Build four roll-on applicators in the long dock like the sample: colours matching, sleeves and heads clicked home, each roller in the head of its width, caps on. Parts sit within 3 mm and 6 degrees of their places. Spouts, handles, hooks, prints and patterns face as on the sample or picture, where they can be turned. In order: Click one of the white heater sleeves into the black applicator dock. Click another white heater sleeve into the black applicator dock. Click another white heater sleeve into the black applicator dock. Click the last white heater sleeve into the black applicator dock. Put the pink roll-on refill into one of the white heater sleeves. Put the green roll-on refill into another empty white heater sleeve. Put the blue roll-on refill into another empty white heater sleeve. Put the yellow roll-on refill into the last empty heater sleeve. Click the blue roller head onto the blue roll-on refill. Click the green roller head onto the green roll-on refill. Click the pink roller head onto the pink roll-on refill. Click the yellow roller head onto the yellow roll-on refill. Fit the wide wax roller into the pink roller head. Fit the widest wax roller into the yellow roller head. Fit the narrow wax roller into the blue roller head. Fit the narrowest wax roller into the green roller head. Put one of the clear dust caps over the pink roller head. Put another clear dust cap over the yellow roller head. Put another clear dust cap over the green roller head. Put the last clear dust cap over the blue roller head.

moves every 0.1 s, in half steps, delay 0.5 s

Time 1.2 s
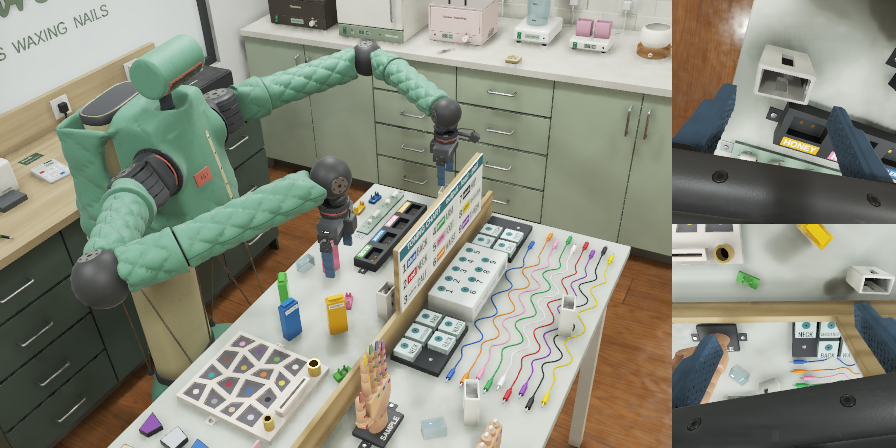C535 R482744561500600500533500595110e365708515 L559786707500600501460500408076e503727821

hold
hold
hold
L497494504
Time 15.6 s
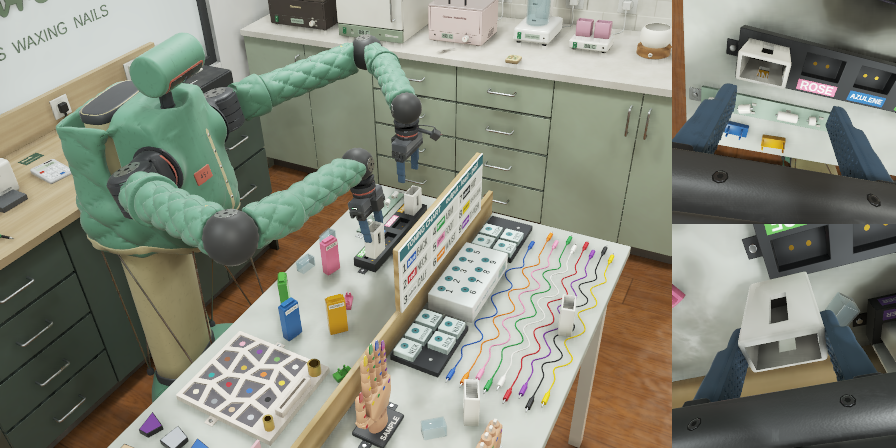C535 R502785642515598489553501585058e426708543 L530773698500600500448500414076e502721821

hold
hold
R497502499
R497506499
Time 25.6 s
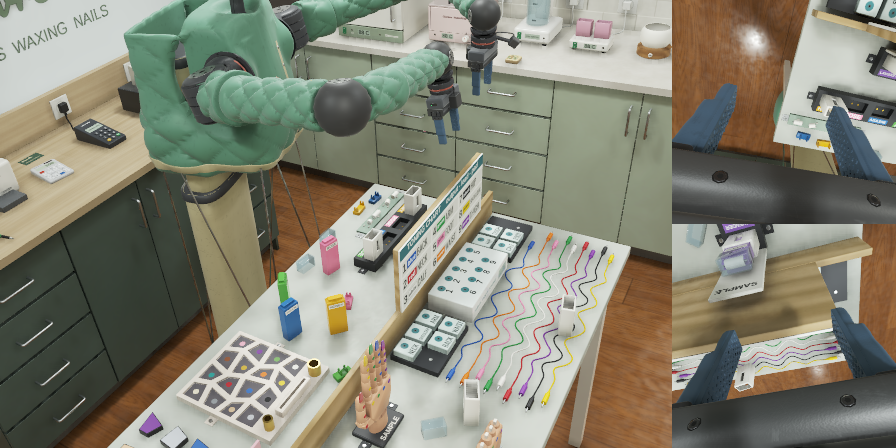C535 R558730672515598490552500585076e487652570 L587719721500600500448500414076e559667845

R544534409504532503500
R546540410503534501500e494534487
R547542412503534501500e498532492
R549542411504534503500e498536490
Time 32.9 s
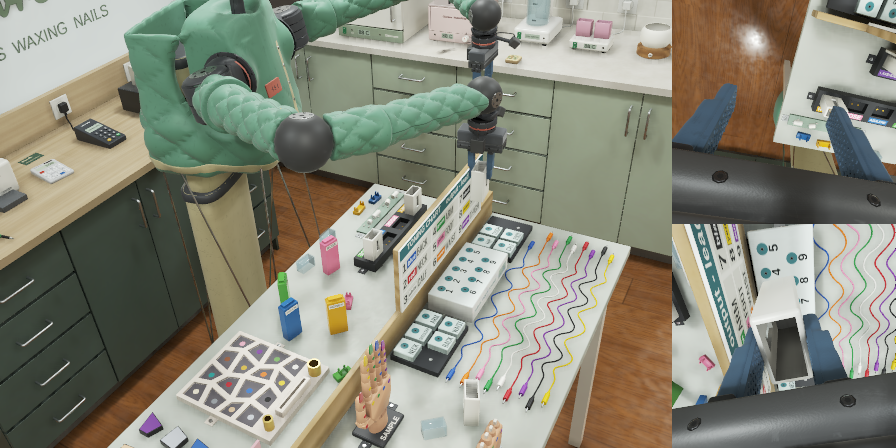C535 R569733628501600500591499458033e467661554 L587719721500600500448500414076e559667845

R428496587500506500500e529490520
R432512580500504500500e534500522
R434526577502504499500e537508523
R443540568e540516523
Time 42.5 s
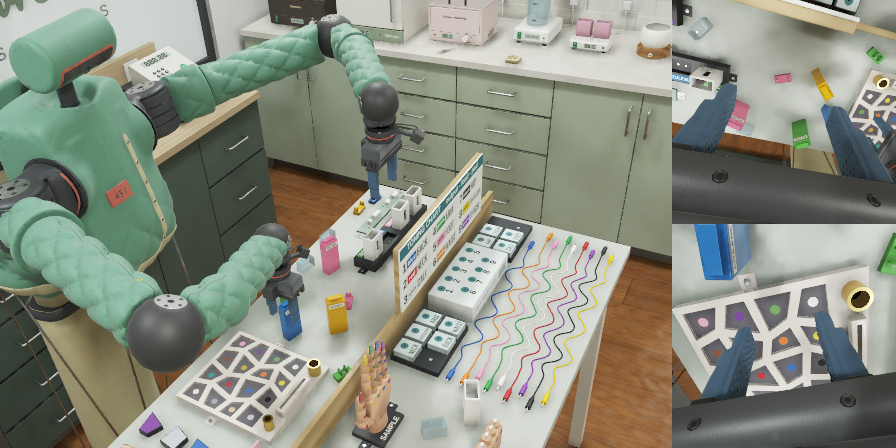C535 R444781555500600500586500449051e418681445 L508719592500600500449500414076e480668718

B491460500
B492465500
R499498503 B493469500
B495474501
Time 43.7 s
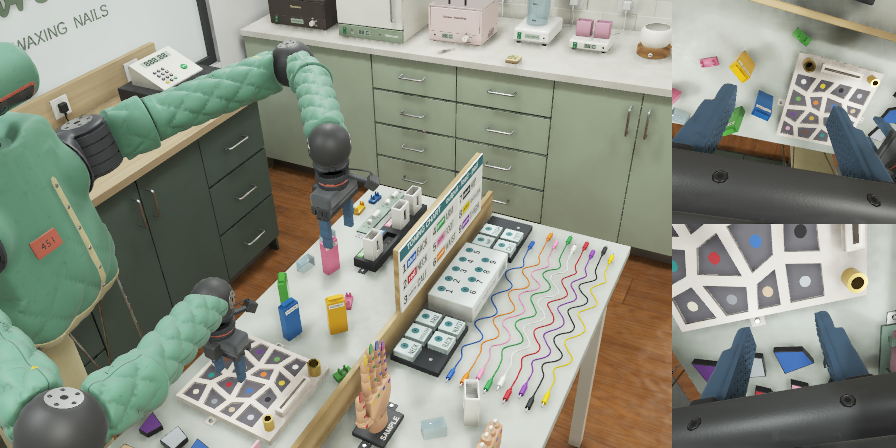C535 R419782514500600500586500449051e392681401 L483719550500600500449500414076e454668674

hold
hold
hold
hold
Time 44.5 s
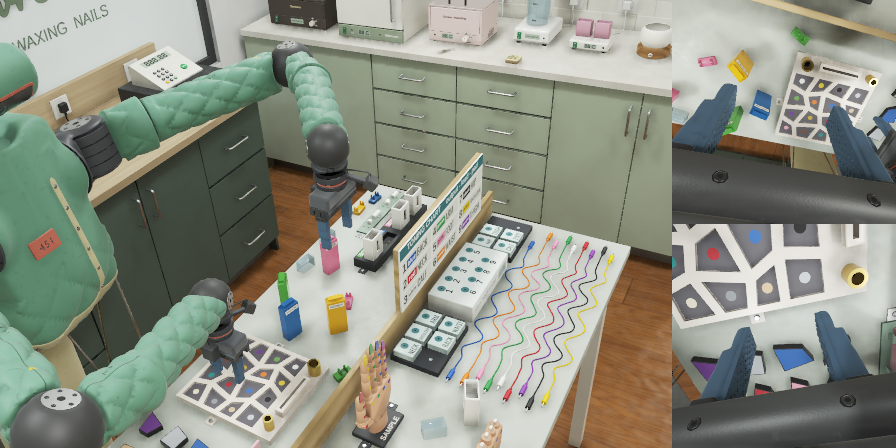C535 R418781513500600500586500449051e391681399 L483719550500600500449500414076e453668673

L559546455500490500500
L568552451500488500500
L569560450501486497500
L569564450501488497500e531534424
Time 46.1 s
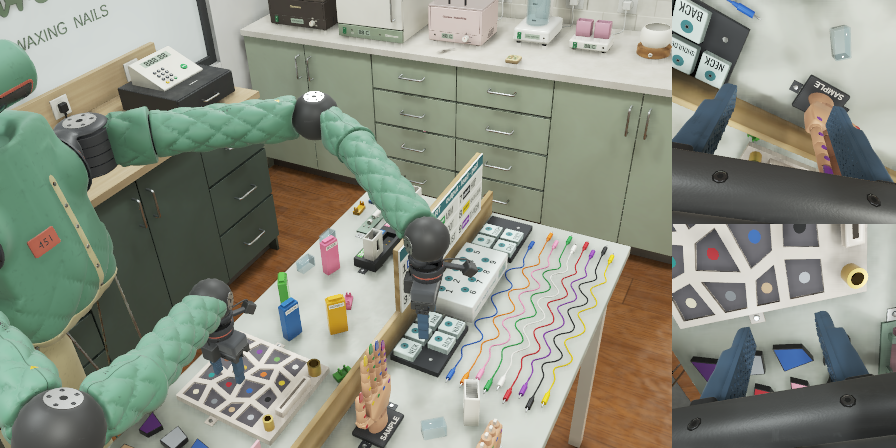C535 R419782513500600500586500449051e392680400 L529759519499600500475500403076e468685632

L532566479499494498500e487552411
L517548490499496498500e489538430
L507532497
L500514500
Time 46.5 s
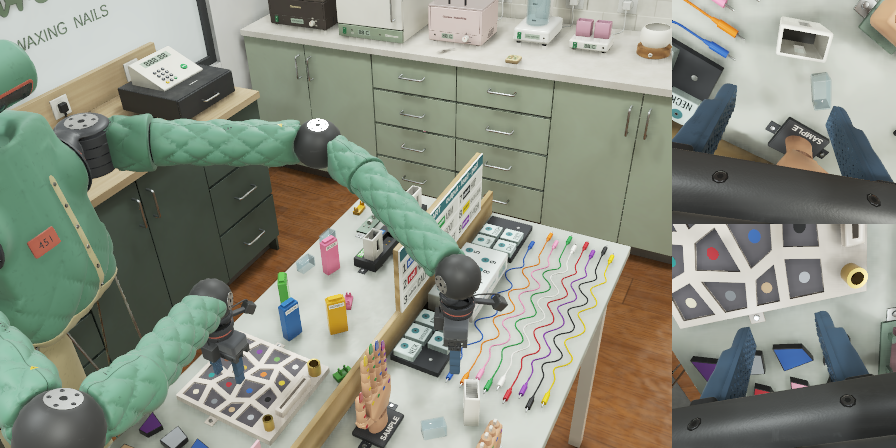C535 R419781513500600500586500449051e392680400 L542776510499600501482500402076e469694614

L498502501
hold
hold
L498510501500498500500
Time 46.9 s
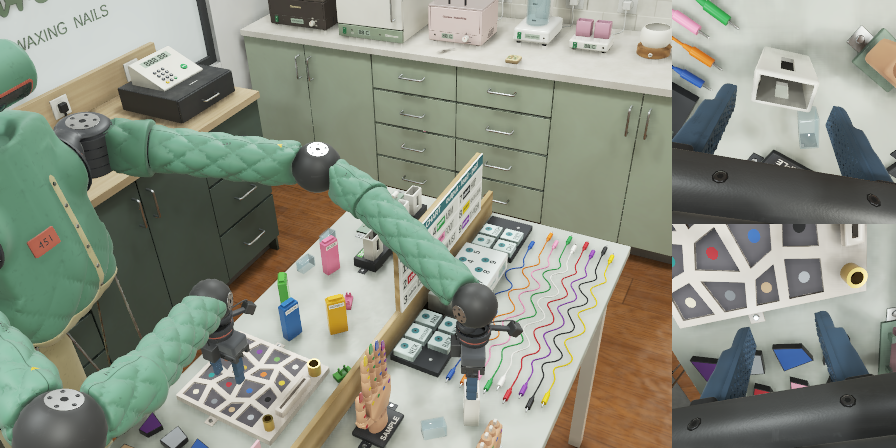C535 R419782513500600500586500449051e392680400 L549789506499600500486500401076e468702601

L496526502
L497536504500498500500
L500534504
L499526503
L496518502
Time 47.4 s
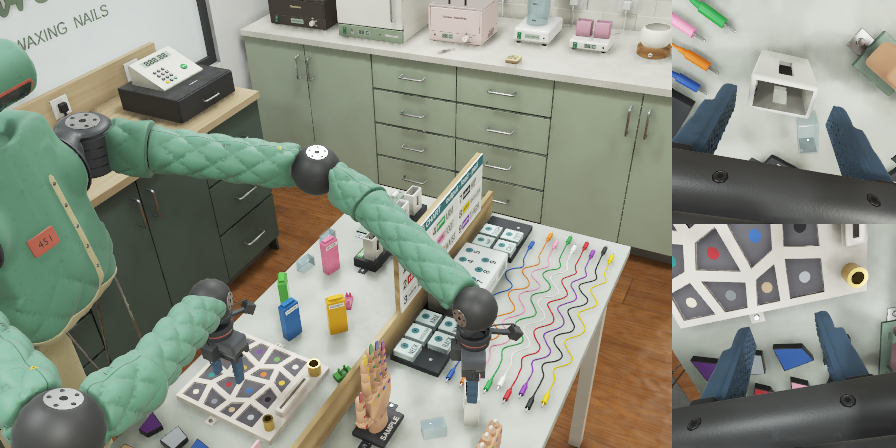C535 R418782513500600500586500449051e392680400 L549791506500600500486500401076e468704600

L496508502
L496500502
hold
hold
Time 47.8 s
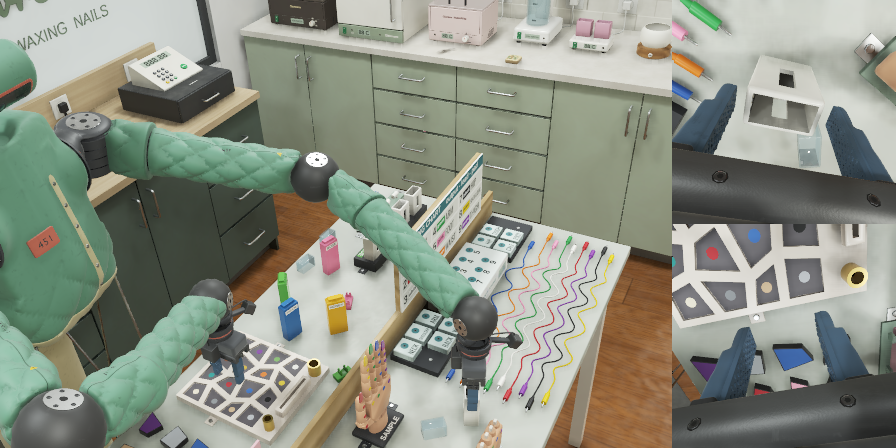C535 R418782513500600500586500449051e392680400 L549798506500600500488500401076e467708598

L498496501500500500460
L498496501500500500460
L496496502500500500460
hold
L496496502499500498460
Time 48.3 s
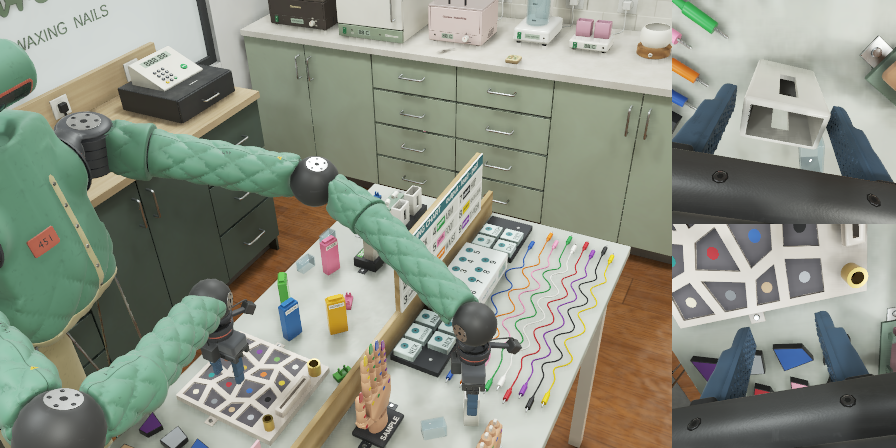C535 R418782513500600500586500449051e392680400 L549801506500600500488500401076e466710598

L498496501499500498490
L499496503500500500490
L498496501500500500490
hold
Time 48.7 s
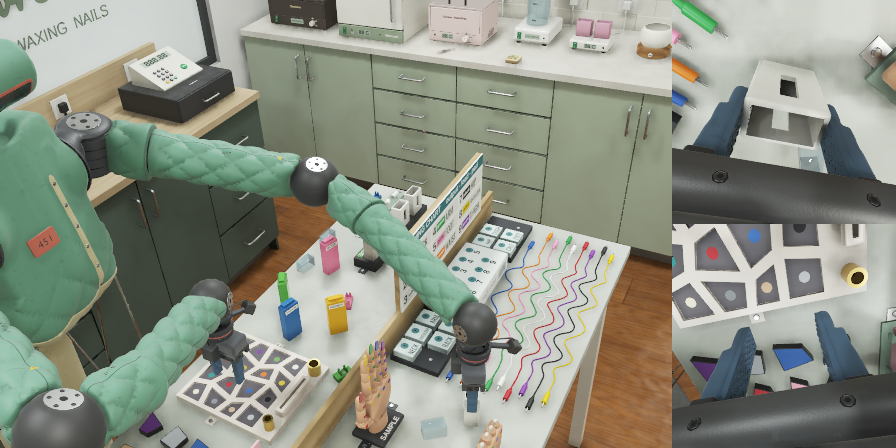C535 R418782513500600500586500449051e392680400 L549801506499600500488500401057e466710597

hold
hold
hold
hold
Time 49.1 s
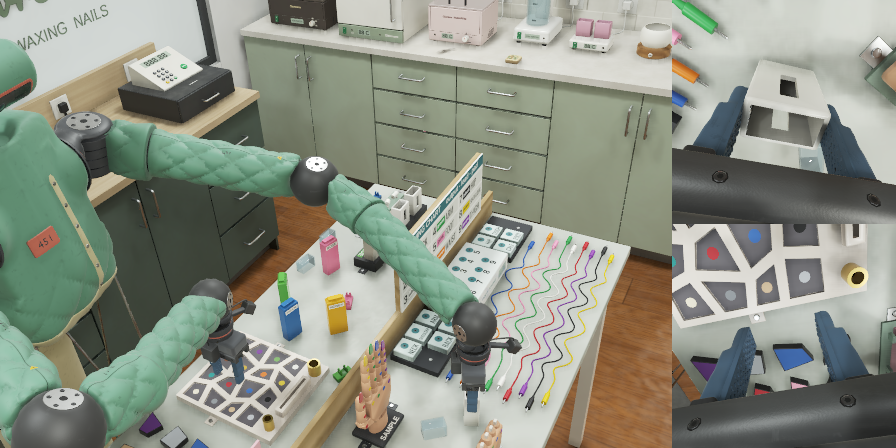C535 R418782513500600500586500449051e392680400 L549801506500600500488500401058e466710598

hold
L496494502
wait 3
L497474504
L497448508e502482486
L498416514e506464499
L495400522500502500500e509460509
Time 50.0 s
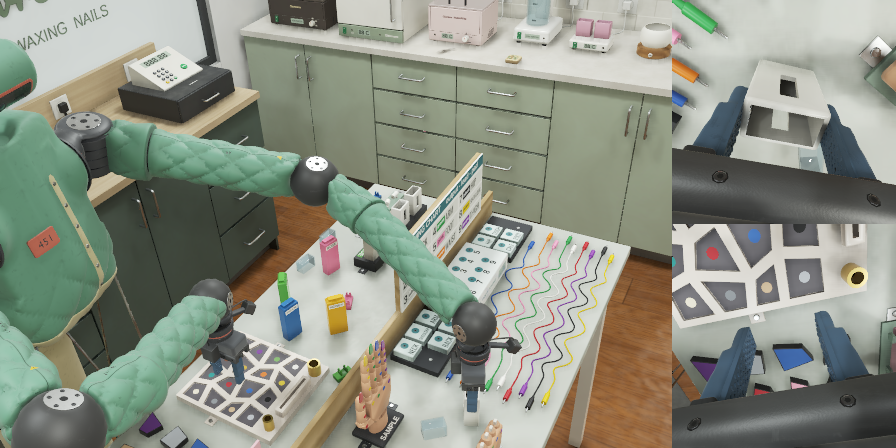C535 R418782513500600500586500449051e392680400 L549801506500600500488500401058e466710598

L495392533500504500500e507458521
L495396546501506502500e505460529
L496400557501508502500e502462539
R498498501 L494408567500508500500e503464545
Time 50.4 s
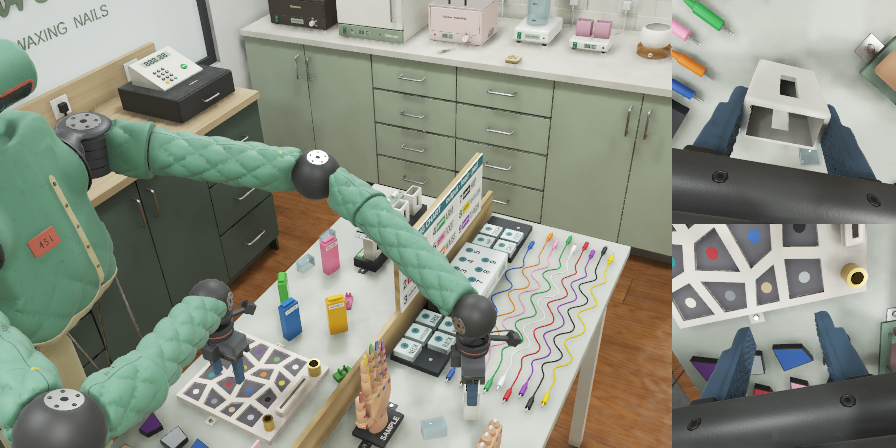C535 R419782513500600500586500449051e392680400 L549794507500600500488500401058e467707600

L494414578500508500500
L492418583500510500500
L488428587501510502500
L487432590500510500500
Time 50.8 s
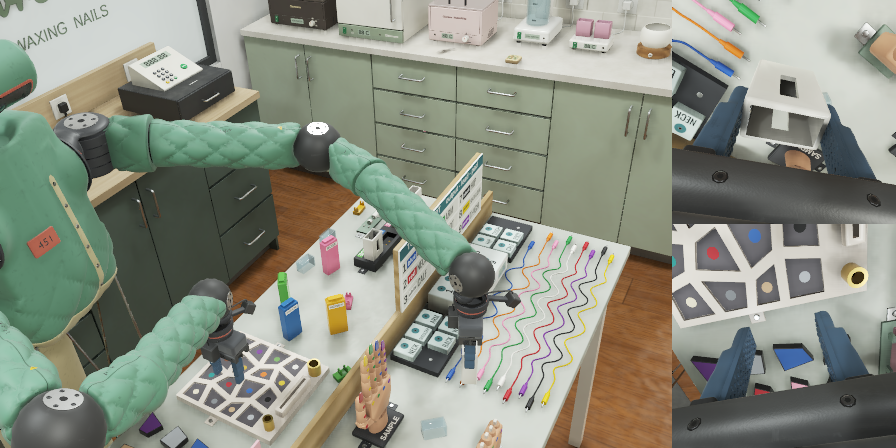C535 R418781513500600500586500449051e392680400 L548772514500600500484500401058e469695611

L487436596500512500500e486476568
L486444597501512502500e485478562
L484448598501512502500e481482564
L482452599500512500500
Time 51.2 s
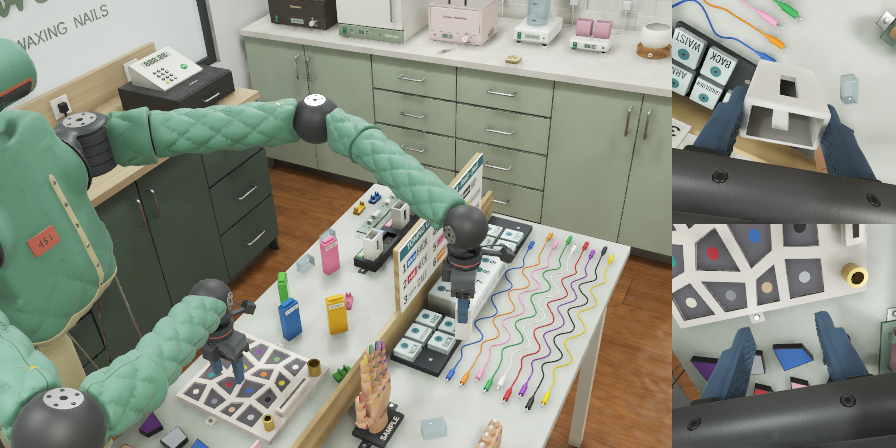C535 R418782513500600500586500449051e392680400 L547756530501600500477500403058e468686628

L481454601500514500500
L478460600501514502500
L477464603501512502500e470496564
L476464604500512500500e467492566
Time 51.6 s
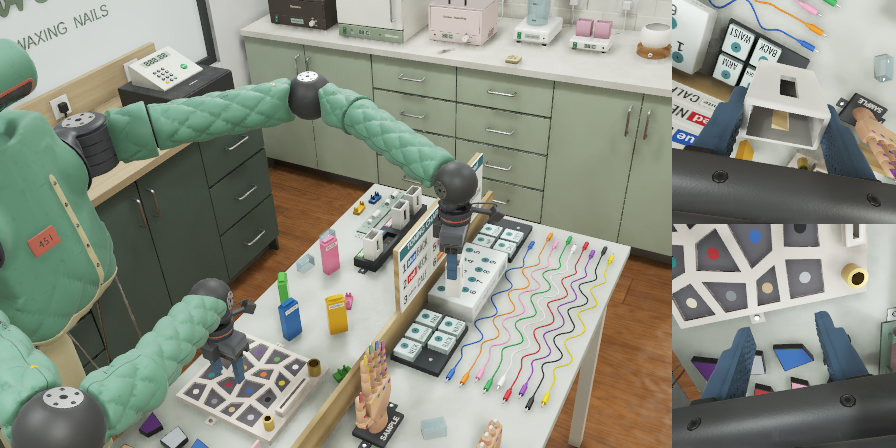C535 R418781513500600500586500449051e392680399 L545743551500600500469500405058e464679648

L475466602500514500500e467498562
L472472601502514499500e464502561
L472474606500512500500e459498563
L470478607500510500500
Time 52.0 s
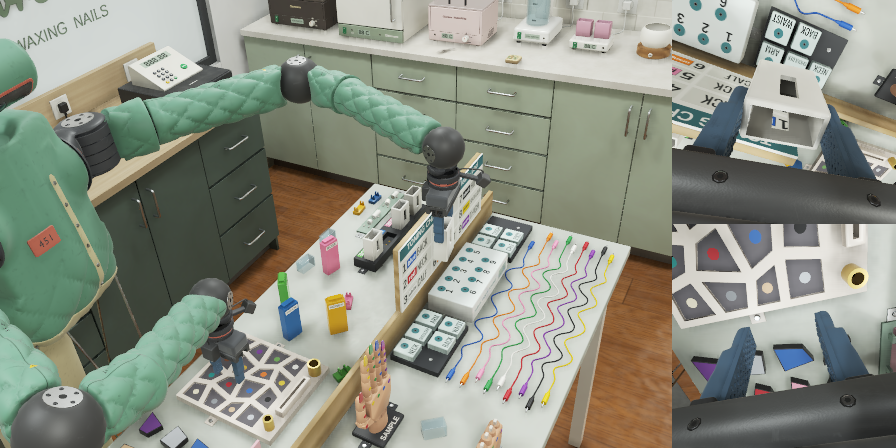C535 R419781513500600500586500449051e391680399 L541735573500600500460500408058e457676667

L468482607
L465488605
L466496602
L464504603
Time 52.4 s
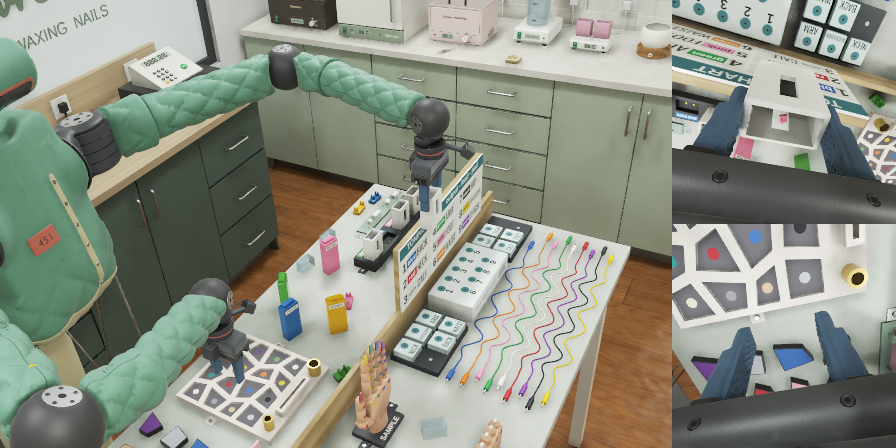C535 R419781513500600500586500449051e391680399 L536729595501600500451500413058e447674684

L464514603e450510550
L462524599
L463536596
L464548588
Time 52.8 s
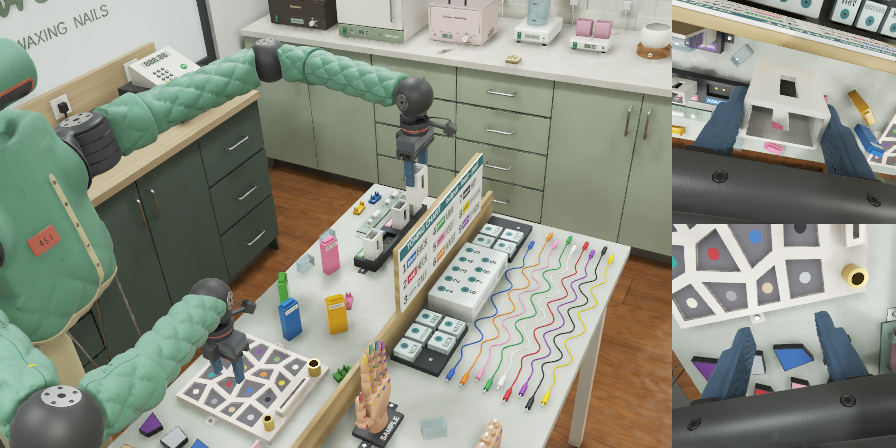C535 R418781513500600500586500449051e391680399 L529727618501600499448500414058e435675701

L468560579
L470568569
L472580559
L476588549
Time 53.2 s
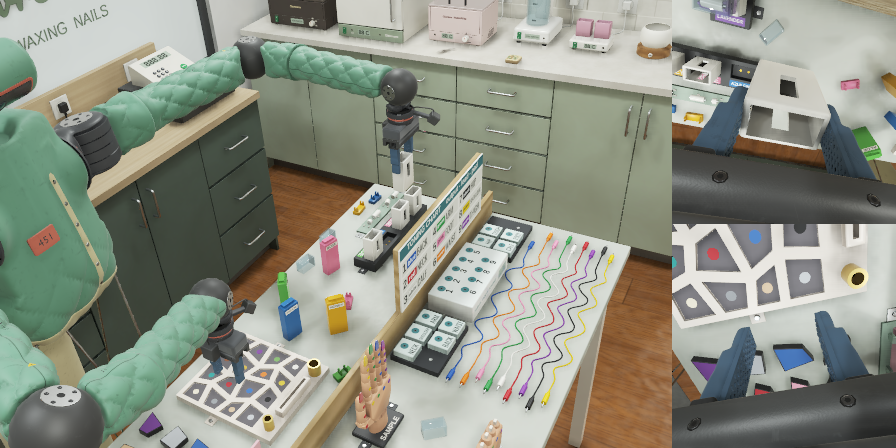C535 R418781513500600500586500449051e391680399 L522731640501600499448500414058e421678715

L481596540
L484600532e505514497
L488602521500502500500e515512491
L489600514
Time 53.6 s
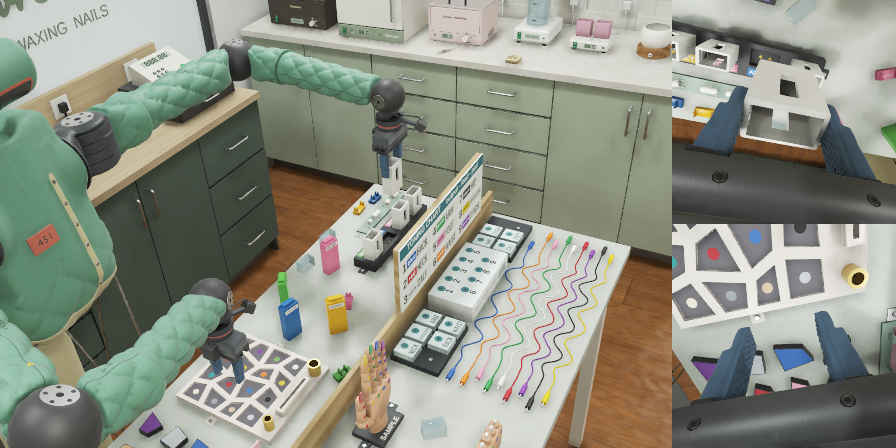C535 R418781513500600500586500449051e391680399 L516746657500600500448500414058e409682724

L493592508
L495574504
L495554503
L495536503
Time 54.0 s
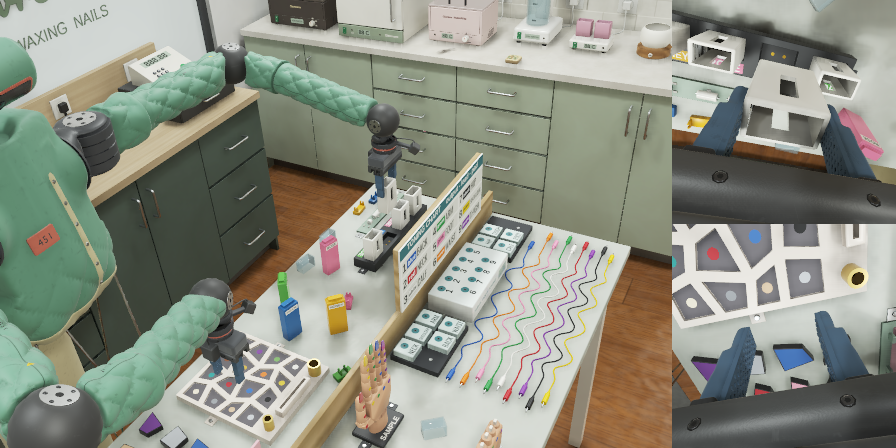C535 R419781513500600500586500449051e391680399 L512767665500600500448500414058e404686727

L497514499
L497502499
hold
hold
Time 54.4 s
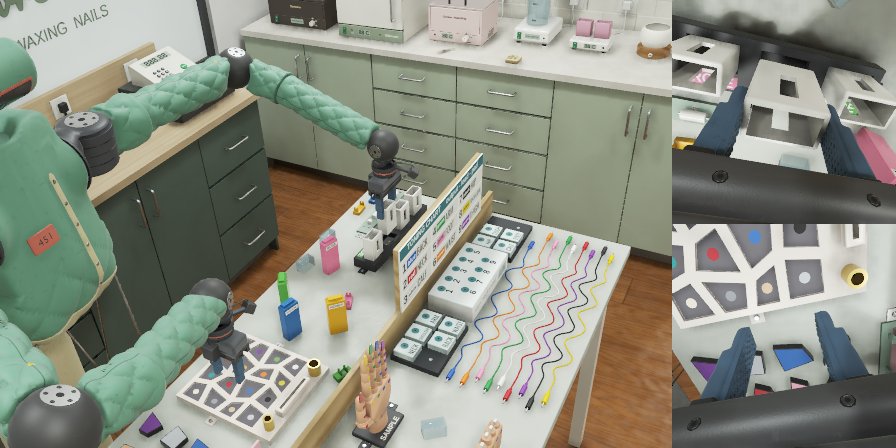C535 R419781513500600500586500449051e391680399 L512787667500600500448500415058e406689725

hold
hold
L496494497
L497494495
hold
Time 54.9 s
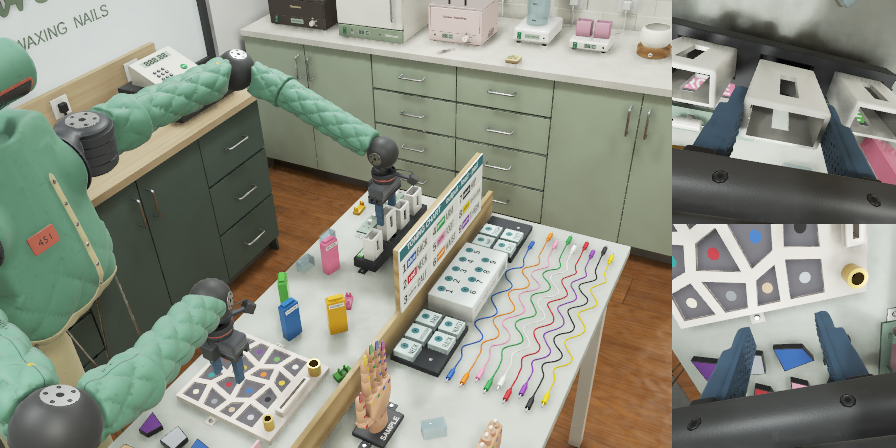C535 R418781513500600500586500449051e391680399 L511790667500600500448500415058e406690725

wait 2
L496502500
L496508502
L496510502
L497510499
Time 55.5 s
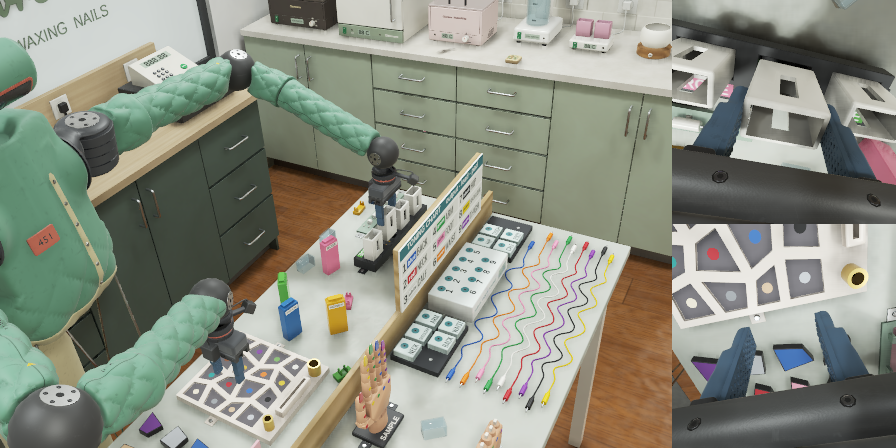C535 R419781513500600500586500449051e391680399 L512790667500600500448500415058e407690725

L496514497
L496516497
L497522499
L497524499
L497524499e526508481
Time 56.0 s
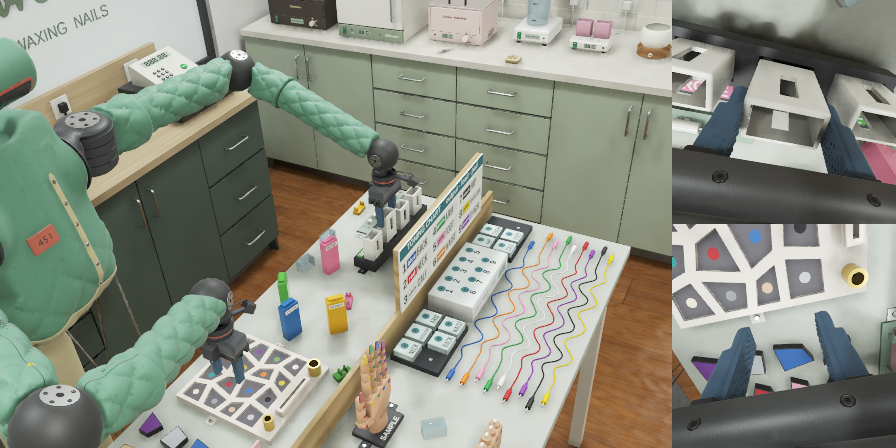C535 R419781513500600500586500449051e391680399 L511792667500600500448500415058e407691725

L496526500e526508481
L496528500
L496524500
L496508500
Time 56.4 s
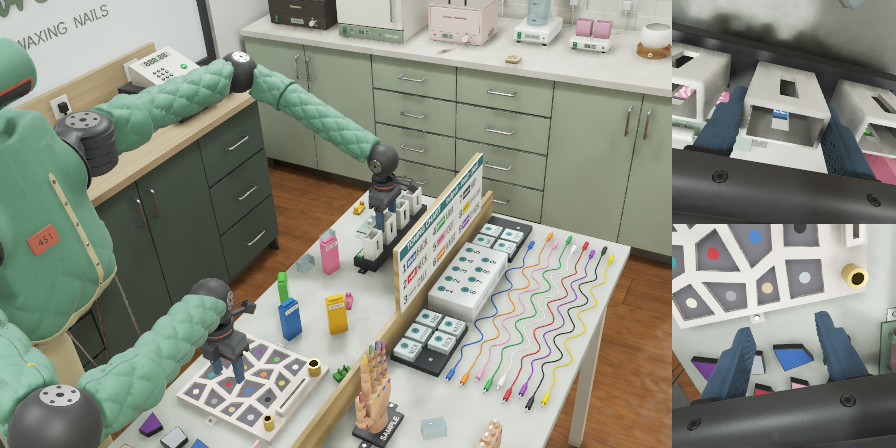C535 R419781513500600500586500449051e391680399 L511797667500600500448500415058e408692724

L496492500
L496488500
hold
hold
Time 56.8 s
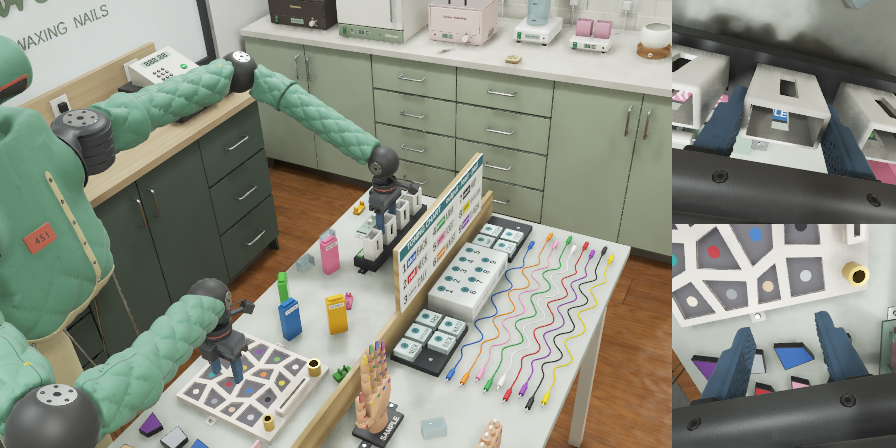C535 R418781513500600500586500449051e391680399 L512798667500600500448500415058e410691723

hold
L496488497500500500518
hold
hold
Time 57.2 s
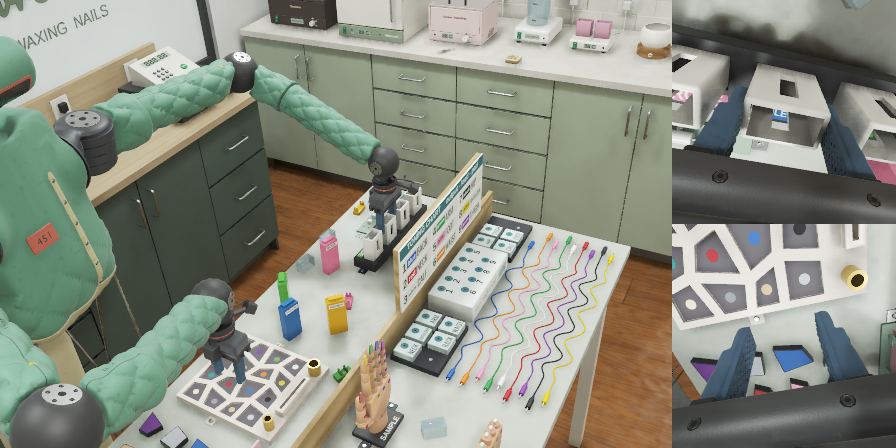C535 R419782513500600500586500449051e391680399 L512798667500600500448500415058e409691723

L496492500
L497494499
L497478499
L497456499
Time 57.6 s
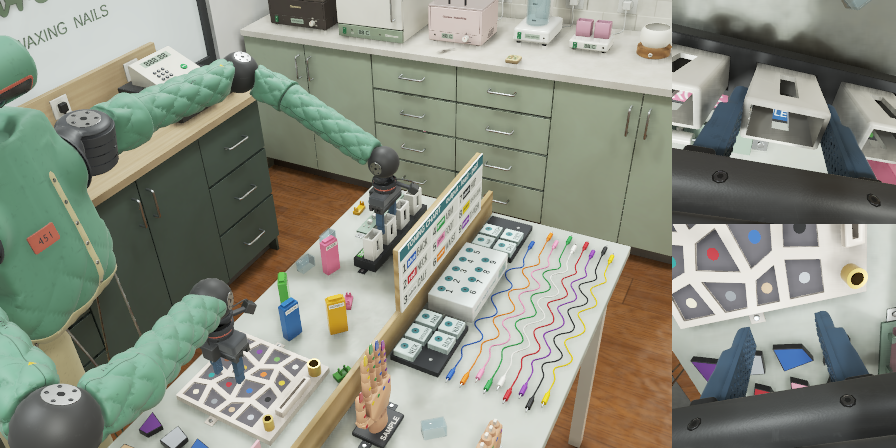C535 R419781513500600500586500449051e391680399 L512798667500600500448500415058e409691723

L489432494500502500500
L476418487500504500500
L460422477500506500500
L445436468500510500500
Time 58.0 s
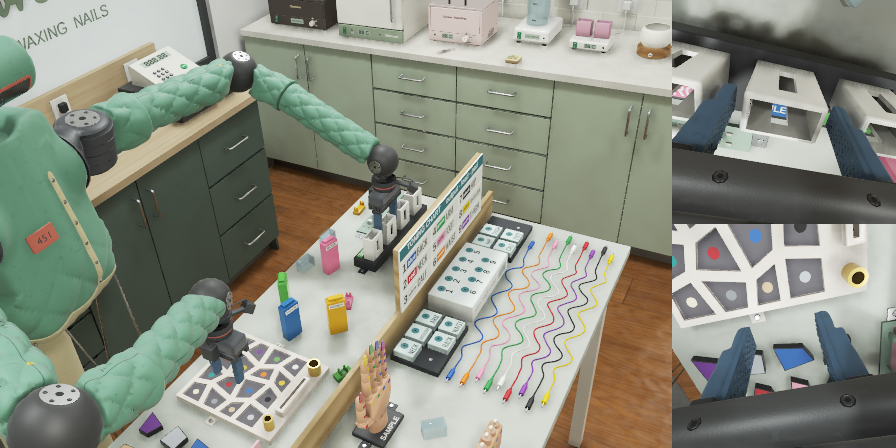C535 R418781513500600500586500449051e391680399 L511796667500600500448500415076e408691724

L430456460500514500500
L422474455500516500500
L415490449500516500500
L408498446500516500500
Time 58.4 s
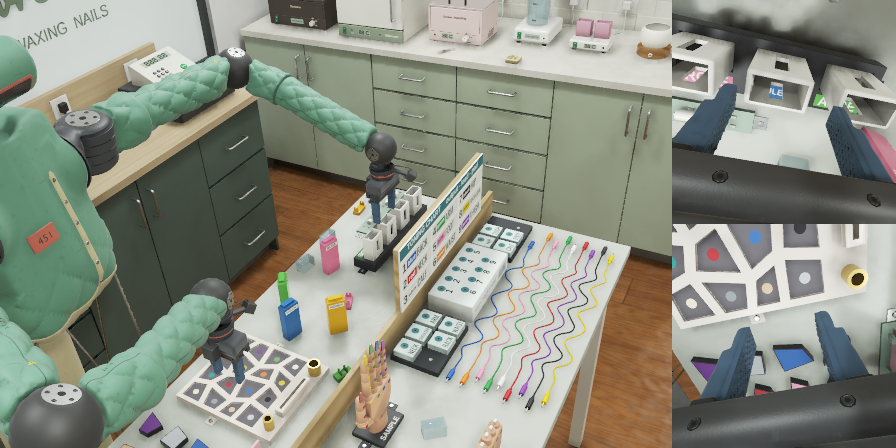C535 R419781513500600500586500449051e391680399 L509784666500600500446500416076e404689726

L409506447501518502500
L412514448499518503500
L427524457498514501500
L443530467500510500500
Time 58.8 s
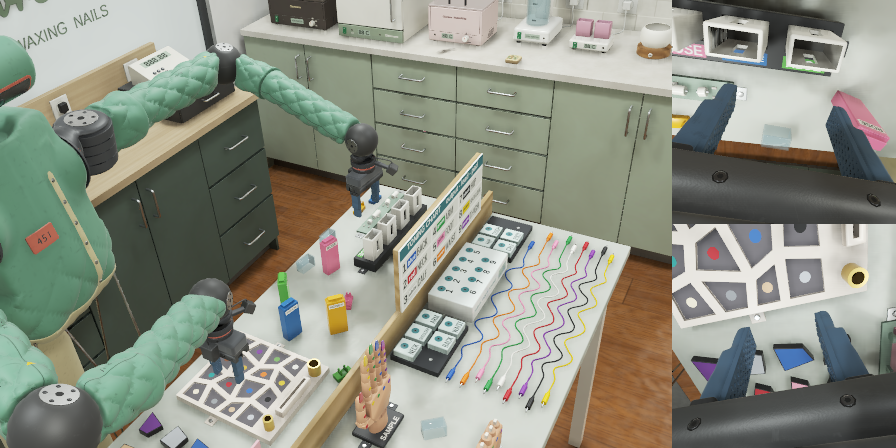C535 R418781513500600500586500449051e391680399 L496775658500600500439500421076e396687731

L465530481500506500500
L482524491
L492512497
hold
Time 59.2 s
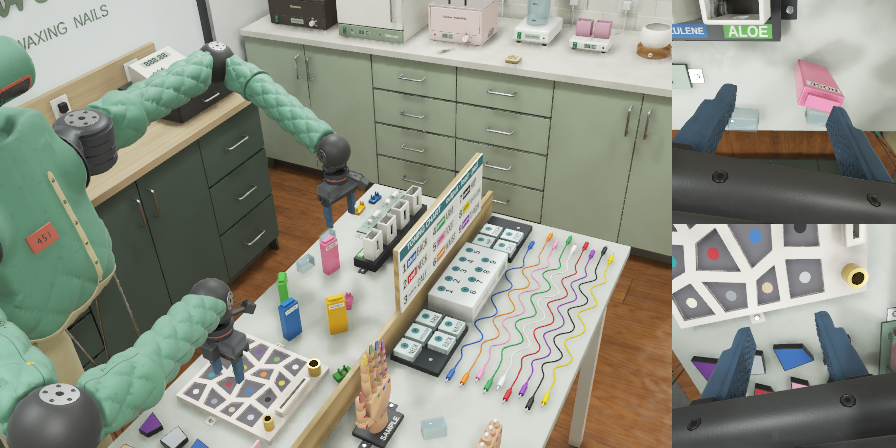C535 R418781513500600500586500449051e391680399 L477777647500600500429500429076e391687733

hold
L496496497
L496500497
L497512499
